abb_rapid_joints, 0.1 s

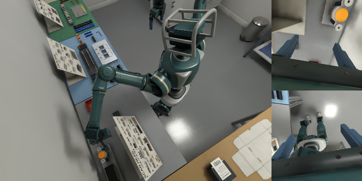R joints 153 35 -111 102 -38 99 -118, 324 -139 1352, 0 0 -100, 0 -100 0, 110. L joints 128 32 85 96 59 72 -147, 101 657 1131, 0 0 -100, 39 92 1, 84. Torso joints 488. Base. Camera -145 578 2004, 32 -31 -90, -75 -66 -5
T_ROB_R: MoveAbsJ [153.3,35.2,-110.5,102.3,-37.5,99.2,-118.0], vmax, fine, tool0;
T_ROB_R: g_MoveTo 110.0;
T_ROB_L: MoveAbsJ [127.9,31.6,84.9,96.2,59.1,72.1,-147.5], vmax, fine, tool0;
T_ROB_L: g_MoveTo 84.4;
Set_torso [487.9];
Set_base [0.0,0.0,0.0];

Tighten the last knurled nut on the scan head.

T_ROB_L: MoveAbsJ [128.2,30.2,84.0,97.9,58.3,72.7,-148.0], vmax, fine, tool0;
T_ROB_L: g_MoveTo 110.0;
